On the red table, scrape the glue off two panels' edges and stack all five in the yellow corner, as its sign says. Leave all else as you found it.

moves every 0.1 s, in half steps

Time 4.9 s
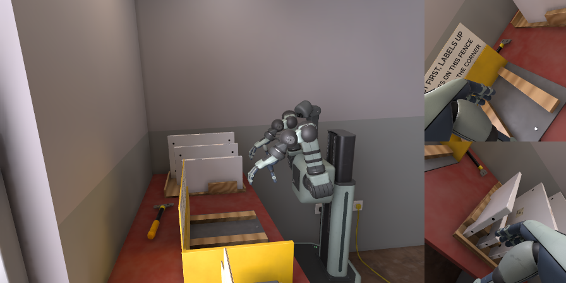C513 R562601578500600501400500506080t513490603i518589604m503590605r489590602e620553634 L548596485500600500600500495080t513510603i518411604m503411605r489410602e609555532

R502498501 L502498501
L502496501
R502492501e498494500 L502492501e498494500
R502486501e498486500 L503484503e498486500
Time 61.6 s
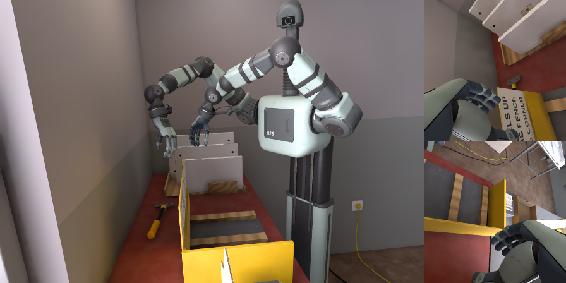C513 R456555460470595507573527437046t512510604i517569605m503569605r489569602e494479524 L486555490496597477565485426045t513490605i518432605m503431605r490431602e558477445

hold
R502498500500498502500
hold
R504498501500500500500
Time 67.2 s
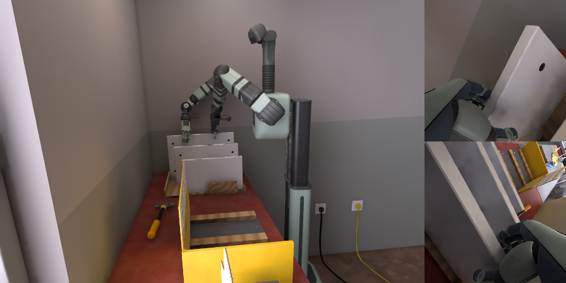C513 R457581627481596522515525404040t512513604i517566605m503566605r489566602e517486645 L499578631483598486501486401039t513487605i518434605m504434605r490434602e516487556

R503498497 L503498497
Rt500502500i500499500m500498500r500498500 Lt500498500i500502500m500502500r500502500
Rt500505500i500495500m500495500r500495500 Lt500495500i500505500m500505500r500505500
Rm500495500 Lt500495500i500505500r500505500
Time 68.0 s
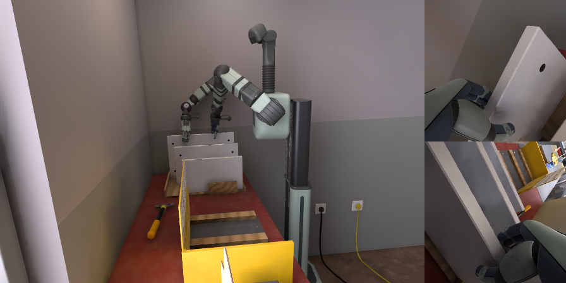C513 R457581627480596522515525404026t513519604i517559605m504557605r489558602e517486645 L500578631483598486501486401024t513479605i518442606m504443605r490442602e515487556

Rt500503500i500496500m500495500r500495500 Lt500495500m500505500r500505500
Rt500504500i500496500m500495500r500495500 Lt500495500i500498500m500505500r500505500
Rt500504500i500496500m500499500r500495500 Lt500495500m499500500r500505500
Rt500504500i500496500r500495500 Lt500494499i500499500m500499499r500505500
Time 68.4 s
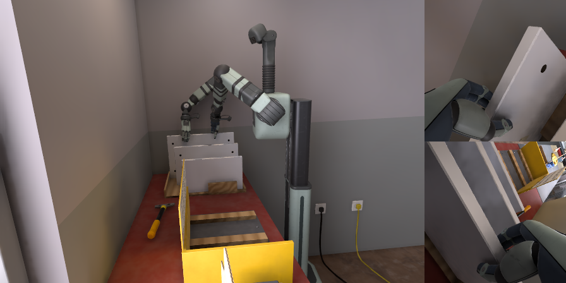C513 R457581627480596522515525404018t513523604i517555605m504553606r489552602e517486645 L500578631483598486501486401018t513474605i518441605m503445606r490447602e516487556

Rt500504500i500501500r500495500 Lt500494500r500501500
Rt500501500i500499500m500499500r500498500 Lt501487495i500508498m500506498r500503499
Rt501513496i500492498m500495498r500498499 Lt503475489i499515496m500510497r500505498
Rt503526489i500485495m500491496r501495498 Lt504467481i499520494m501513496r501508497
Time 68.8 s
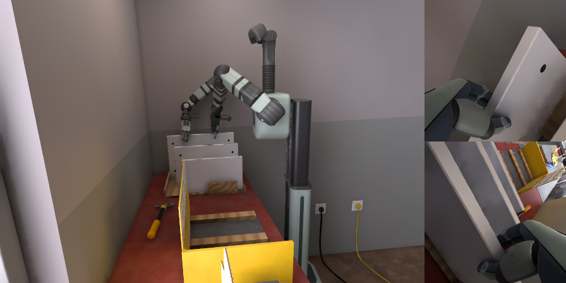C513 R457581627480596522515525404016t513525604i517554605m504553605r489550602e517486645 L500578631483598486501486401013t513470604i518444605m503445605r489447603e515487556

Rt504533483i499481492m500489495r501494498 Li499517494
R503494497m500491496 L501494498i500517494m501512495
R503476497t504532483i499481492m501490496 L501478498
R503452497t504532484r501494497 L501454498r500506498
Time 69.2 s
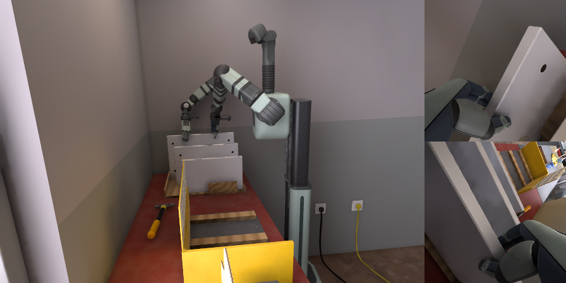C513 R457580627481596522515525404012t513527604i514552605m503552605r490550603e518486645 L499578630483598486500486401012t514470604i518445605m504446605r490448602e516486555

R503422497r501493497 L503424497
R507398494t503532484 L507402496
R507390494 L505392497e523466476
R505392497 L503390497
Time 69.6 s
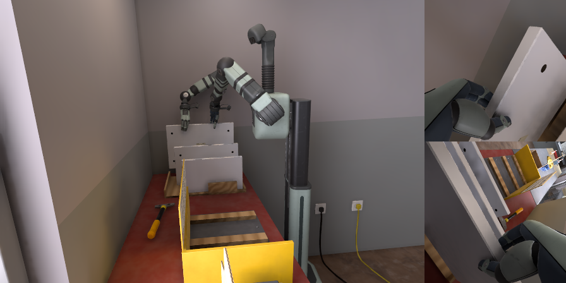C513 R457561627480596522515525404012t514527604i513552604m504551605r490549602e525478646 L500559630483598487501487401012t514470604i518445605m504446605r489448602e521478550

R503398497 L502396500
R501398498 L500400500498498500500
R503398497t502532483i504481492r500495498 L502400500
R506398499 L504398499
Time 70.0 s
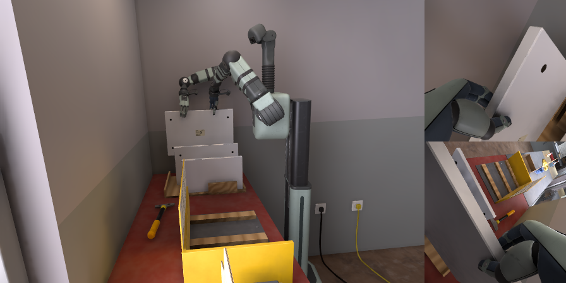C513 R456540627481596521515525404012t514527604i516552605m504551605r490549602e530474648 L499538631483598486500486401012t514470604i518445605m504446605r489448602e528471546

R509396496 L504396499
R507398494t501533483i494484494 L502400493
R499408490502506500500 L495408481500504500500
R487420483502514500500 L484420463500512500500
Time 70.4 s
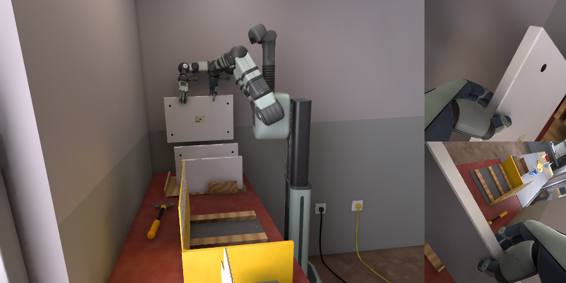C513 R456519627481596522513524404013t513526604i521552605m504551605r489548602e532473649 L499517630482598487499487401012t514470604i518445605m504446605r489448602e534467545

R471450468502524500500i496483493 L469450436500522500500
R460480457502532501500 L456478410500530498500
R458496451502536501500 L449494399500536498500t501468482m500513495r501506498
R463496452500536500500 L452496401500536500500
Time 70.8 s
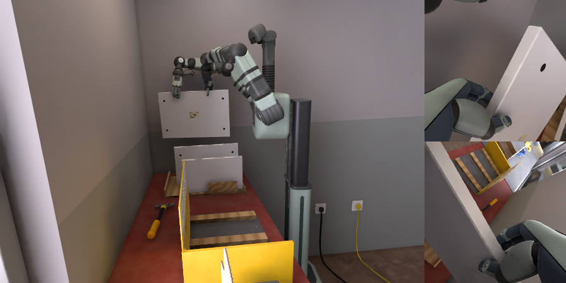C513 R448514620487596526492525403013t512526604i518552605m504551605r489549602e526476642 L490511613480598491477487403012t514470604i518445605m504446605r489448602e531466532

R474494461500532500500 L461494419500530500500
R485494475502524501500 L473494443498522500500
R497494488502514501500 L489496472498512500500
L499496494
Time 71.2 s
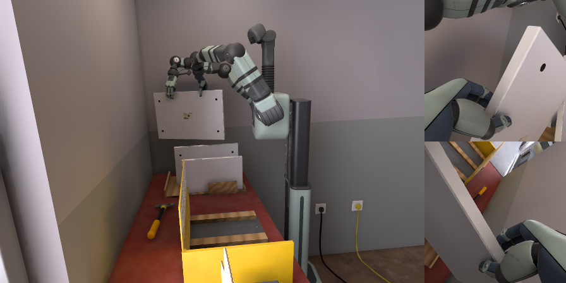C513 R442513614492596528475525406013t512526604i518552605m504551605r489549602e523478636 L483511599479598495461487409012t514470604i518445605m504446605r489449602e528467524

hold
L503498503500500502500
Rt505533483i499482492 L502498500
hold
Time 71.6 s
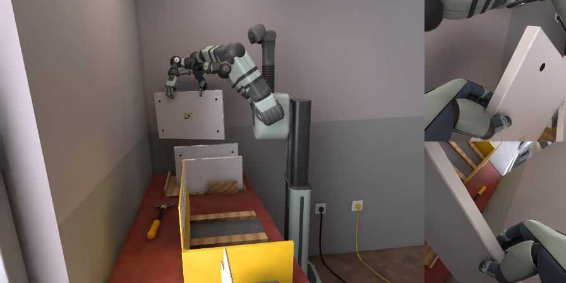C513 R442513615492596527475525406012t512526604i517552605m504551605r489549602e522479636 L483511600479598495461487409012t514470604i518445605m504446605r489449602e528467524

hold
B498503499
Lt500468482m500513494 B495508498
R509496496 B491513496
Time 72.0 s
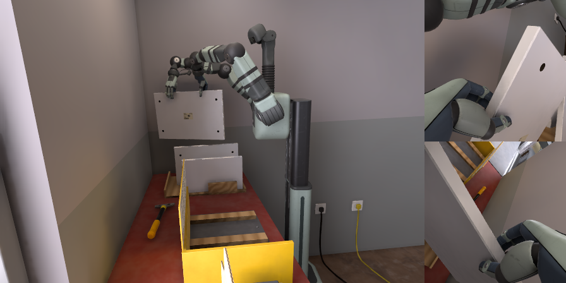C513 R443514614492596527475524406012t512526604i516551605m504551605r489549602e523479635 L483511599479598495460487409012t514470604i518445605m503446605r489449602e529467523

R512494491502500501500 B488519494
B485525493
B482530492
B478534490
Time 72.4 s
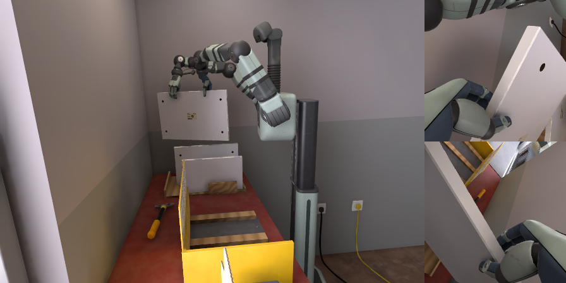C513 R450513606492596528473525407012t512526604i516551605m504551605r489549602e531478625 L490511590479598495459487410012t514470604i518445605m503447605r489449602e533467513

B475538489
B473543488
Lt499468482 B471547486
B469551485
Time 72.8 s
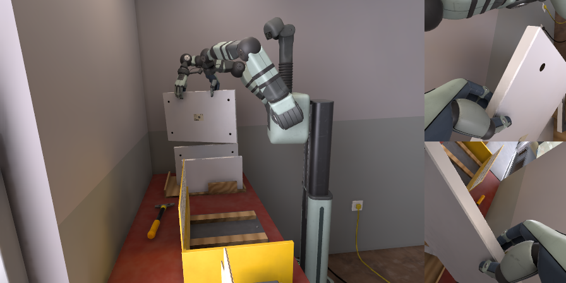C513 R461514592493596528469524408012t512526604i516551605m504551605r489549602e542478608 L501511575479598496455487412012t514470604i518445605m503447605r489449602e541467496

R508496490 B467553485
B465556484
B464558484
B463560483
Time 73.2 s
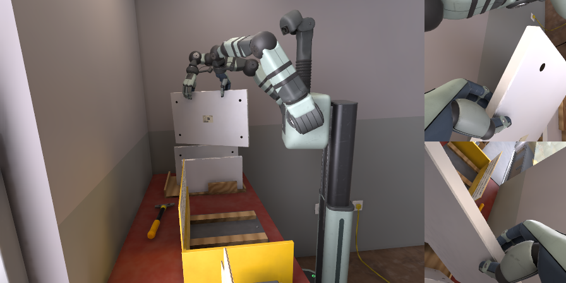C513 R474513572495596528465525410012t512526604i516551605m504551605r489549602e557478585 L513511553479598497451487414012t514470604i518445605m503447605r489449602e550467472

B463561483
B463561482
B462562482
Lt498468483r501505498 B462560483
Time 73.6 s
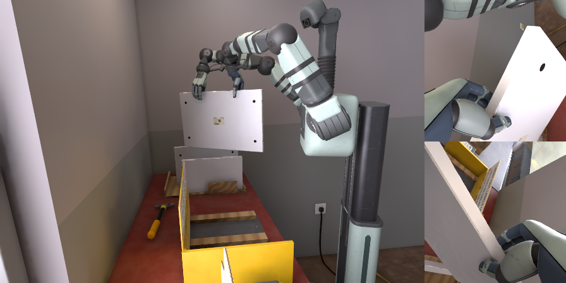C513 R488514550496596528460525412012t512526604i516551605m504551605r489549602e571479558 L526511528479598498446487417012t514470604i518445605m503447605r489449602e558467446

B463560483
B464558483
B465556484
B467554485
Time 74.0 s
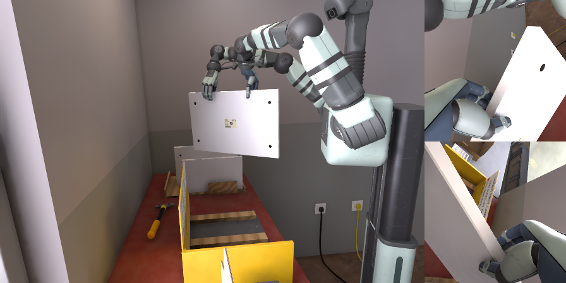C513 R501513527497596529456525414012t512526604i516551605m504551605r489549602e584479532 L538511504478598500442487419012t513471605i518445605m503447605r490449602e565467421

Rt506533483m500491496 B468552485
B470548486
B473543487
B475540488
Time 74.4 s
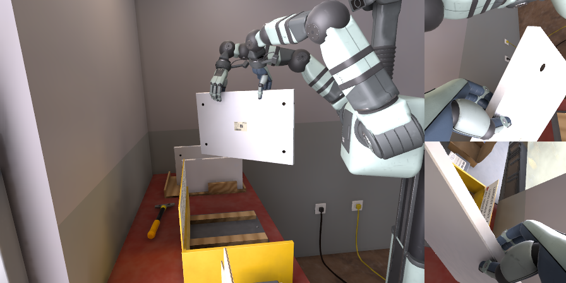C513 R510513508499596529452525416012t512526604i516551605m503551605r489549602e593479510 L546511483479598501439487422012t513471605i518445605m503447605r490449602e570467400

B478535490
Lm501513494r500504499 B481531492
B484526493
B487520494
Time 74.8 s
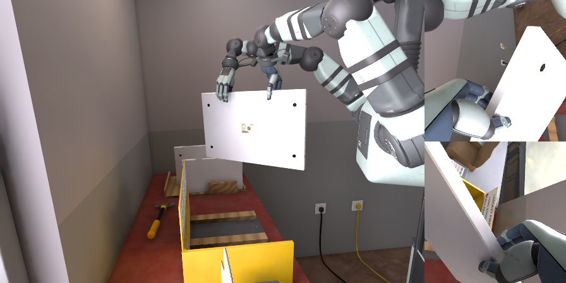C513 R515514496500596529450525417012t512526604i516551605m503551605r489549602e598479495 L550511470479598501437487424012t513471605i518445605m503447605r490449602e572467386

B490514495
B494509497
B498504499
hold
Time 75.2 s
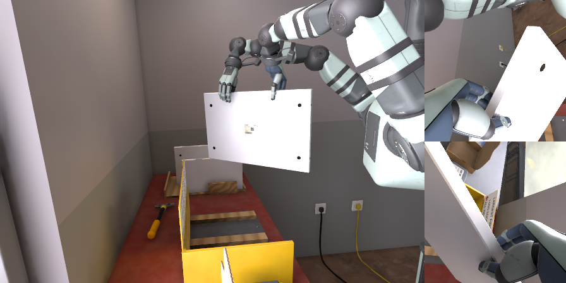C513 R518513492500596529449525418012t512526604i516551605m503551605r489549602e600479490 L552511466479598501436487424012t513471605i518445605m503447605r490449602e573467381

hold
hold
hold
hold
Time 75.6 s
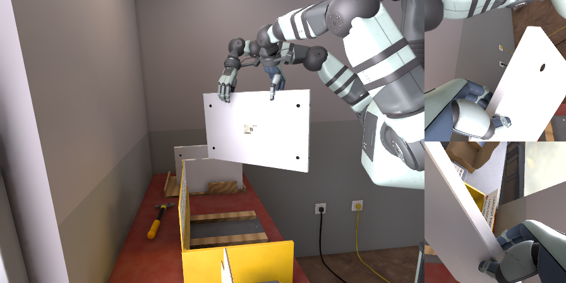C513 R517514493500596529449525418012t512526604i516551605m503551605r489549602e600479490 L552511467479598501436487424012t513471605i518445605m503447605r490449602e573467381

hold
hold
hold
Lt497468482m501514493
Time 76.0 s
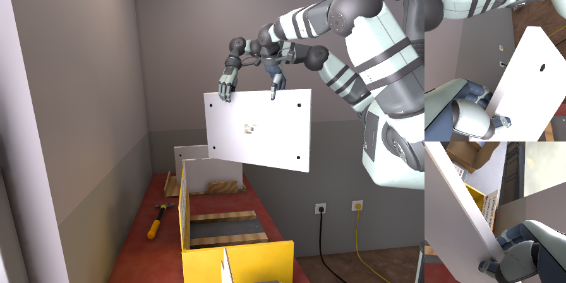C513 R517513492500596529449525418012t512526604i516551605m503551605r489549602e600479490 L552511466479598501436487424012t513471605i518445605m503447605r490449602e573467381

R505498495 L500500500
R496514491502510500500 L484516486500510500500
R484536486502520500500 L463534468500520500500
R471554483502528500500 L441552455500528500500
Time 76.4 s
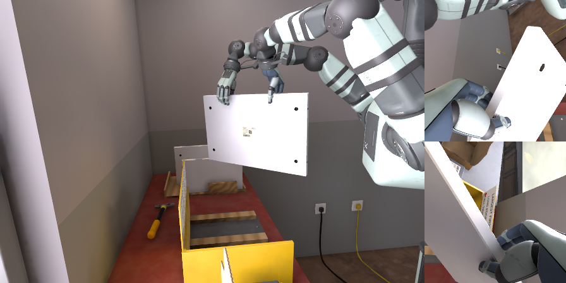C513 R515518492502596529443525422012t512526604i516551605m503551605r489549602e599479489 L548515464479598503431487429012t513471604i518445605m503447605r490449602e570469380

R464562480502532500500 L427560450500532500500
R465564478502534500500 L424564453500534500500
R470564479502536501500 L426562455502534501500
R476564477502536501500 L429562458502536501500
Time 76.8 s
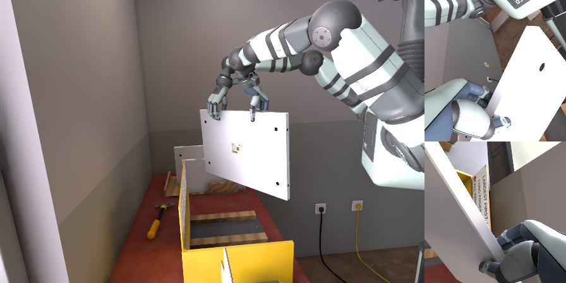C513 R506532489509596528426525438012t512526604i516551605m503551605r489549602e594483485 L532530453480598508416487448012t513471604i518445605m503447605r490449602e562474379

R477564475500534500500 L427560459500536502500
R477564473500534500500 L426562461500534502500
R474566472502534500500 L423564466502534501500
R473564468502534500500 L422564468502534501500
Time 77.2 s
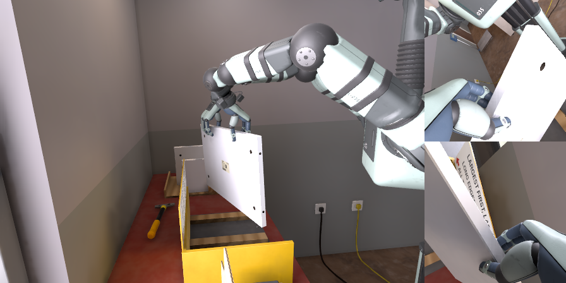C513 R500547485516596524412525459012t511526604i515551605m503551605r489550602e588490480 L515544443483598512405487471012t513470604i518445605m503447605r490449602e553484383

R475564465500534500500 L424564470502536501500
R477566465500532500500 L430564475502534501500
R481568468500528500500 L435568480502530501500
R492570475502518500500 L462570487500522502500
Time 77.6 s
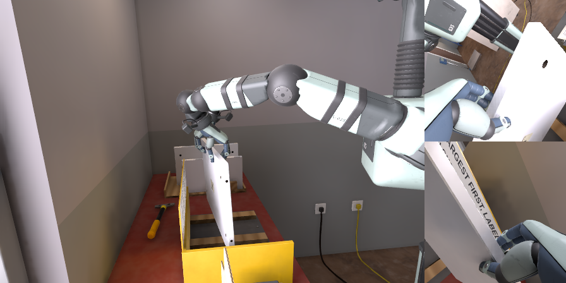C513 R493562480521596520405525481012t511526604i515551605m503551605r489550602e581501474 L498559436487598517401488494012t513471604i518445605m503447605r490449603e543504390

R502570485502510500500 L489572499
R510554491 L506554507
R513534493 L513534509
R511524493 L513524509
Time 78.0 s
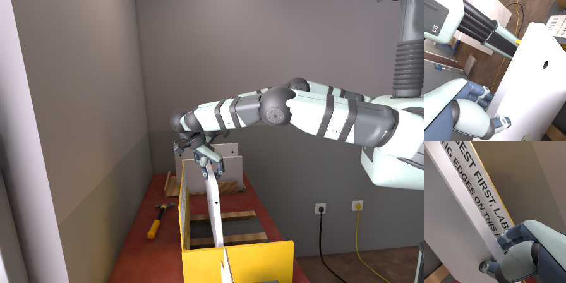C513 R492575479522596519404525486012t512526604i515551605m503551605r489550602e579507473 L495572434487598516401487499012t513471604i518445605m503447605r490449603e541512392

R508522492 L512528507502502501500t499474488i499514495m501511495
R508516492 L510520508t498489496i500505498m500504498r500501500
L507510513t499500500i500499500m500499500r500499500
Rt507534483 Lt499500500
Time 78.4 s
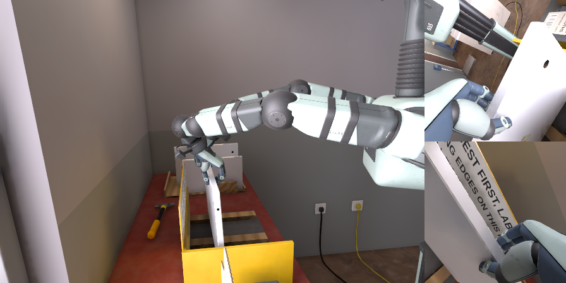C513 R493576478521596520404524486012t512526604i515551604m503551605r489549602e578509473 L496575434487598518401487499014t513472605i518444604m503446605r490448603e541515393

Lt499500499i500499500m500499500r500499500
Lt500500499i500499500m500499500r500498500
Lt500501499i500497500m500497500r500497500
Lt500506499i500494500m500494500r500492500
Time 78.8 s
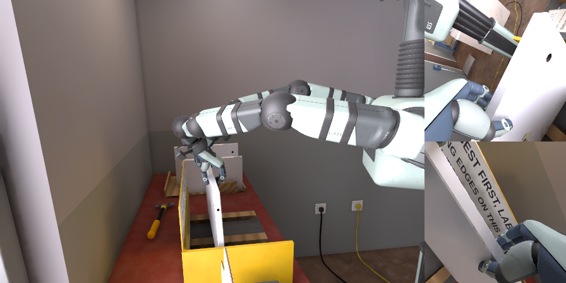C513 R493576478521596519404524486012t513526604i516551604m503551604r489549602e578509473 L496576436487598518401487499018t513475604i518442605m503445605r490446603e541515393

Lt499513500i500490501m500491501r500491500
Lt499513500r500492500
Lt500507500m500496500
Lt500501500i500499500m500499500
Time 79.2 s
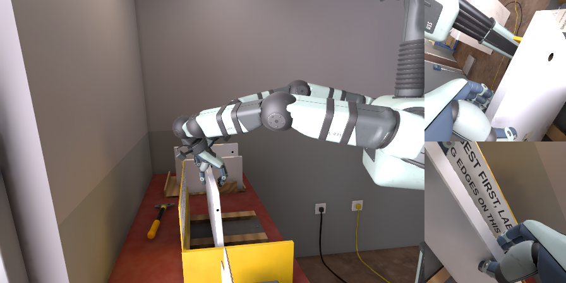C513 R493576477521596519404524485012t513526604i516551604m504551604r489549602e578509473 L496576436487598518401487499039t512487604i518433606m503436605r489437603e541515393

Li500501500
Li500502500
Lt500499500i500503500
hold
R508510506
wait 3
